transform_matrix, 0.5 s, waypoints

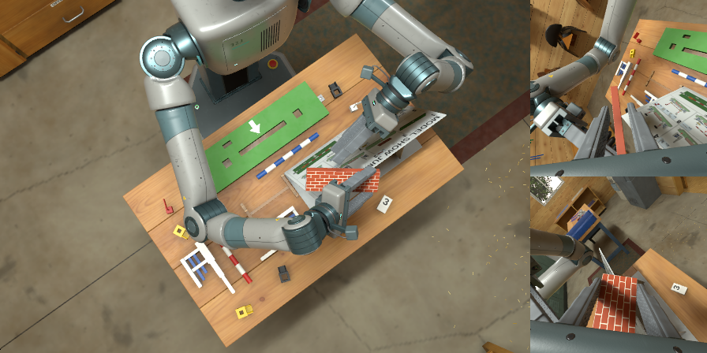R 604 44 1162, -9 85 -53, 64 -36 -68, 61. L 506 11 1198, 19 -78 -60, -58 41 -71, 32. Base. Camera 598 -255 2292, -12 8 -99, 51 86 1
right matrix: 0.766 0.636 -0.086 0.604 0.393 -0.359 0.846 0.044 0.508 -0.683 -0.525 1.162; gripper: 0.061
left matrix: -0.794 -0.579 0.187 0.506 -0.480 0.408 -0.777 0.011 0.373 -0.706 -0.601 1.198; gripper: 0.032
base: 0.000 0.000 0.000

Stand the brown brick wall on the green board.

right matrix: 0.785 0.612 -0.093 0.599 0.382 -0.360 0.851 0.048 0.488 -0.704 -0.517 1.160; gripper: 0.051
left matrix: -0.794 -0.579 0.187 0.506 -0.480 0.407 -0.777 0.011 0.373 -0.707 -0.601 1.198
